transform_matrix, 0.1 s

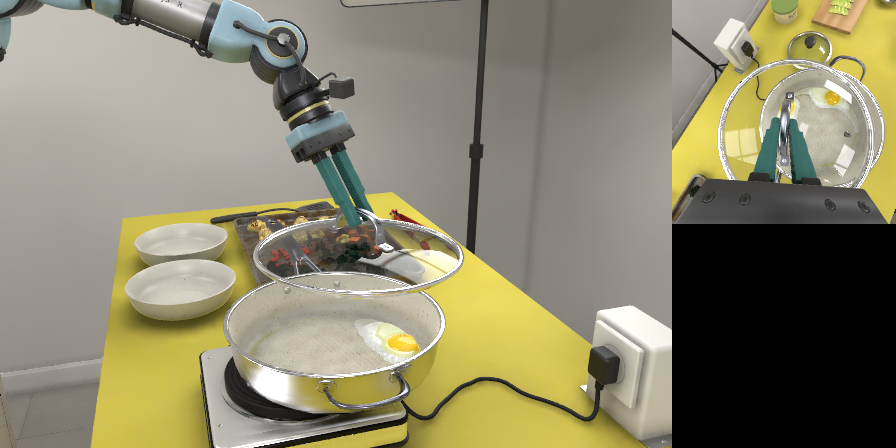R 461 -748 262, -4 -52 -85, -92 35 -17, 13. Camera -248 -1118 530, 82 47 -33, 49 -87 -2
matrix: -0.384 -0.923 -0.038 0.461 -0.781 0.347 -0.519 -0.748 0.492 -0.170 -0.854 0.262; gripper: 0.013

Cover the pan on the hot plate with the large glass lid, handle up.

matrix: -0.395 -0.917 -0.051 0.424 -0.774 0.362 -0.519 -0.747 0.495 -0.165 -0.853 0.261; gripper: 0.000
